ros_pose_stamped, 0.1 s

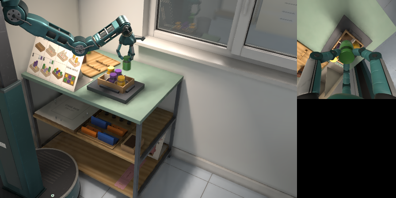R 473 -402 1029, -1 1 -100, -100 -7 0, 36, tips 0 -26 152, 23 13 152, -23 13 152. Base. Camera -911 -1135 1795, 77 32 -56, 42 -90 6
pose: {position: {x: 0.4725, y: -0.4019, z: 1.0294}, orientation: {x: -0.732, y: 0.681, z: 0.005, w: 0.001}}
gripper: {position: 0.0364}
thumb: {thumb_x: 0.0000, thumb_y: -0.0260, thumb_z: 0.1516}
index: {index_x: 0.0232, index_y: 0.0134, index_z: 0.1520}
middle: {middle_x: -0.0232, middle_y: 0.0134, middle_z: 0.1520}
base: {forward: 0.0000, left: 0.0000, turn_left: 0.000}

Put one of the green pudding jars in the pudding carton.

pose: {position: {x: 0.4721, y: -0.4042, z: 1.0220}, orientation: {x: -0.732, y: 0.681, z: 0.003, w: 0.000}}
gripper: {position: 0.0217}
thumb: {thumb_x: 0.0000, thumb_y: -0.0089, thumb_z: 0.1442}
index: {index_x: 0.0005, index_y: 0.0004, index_z: 0.1402}
middle: {middle_x: -0.0005, middle_y: 0.0004, middle_z: 0.1402}
base: {forward: 0.0000, left: 0.0000, turn_left: 0.001}
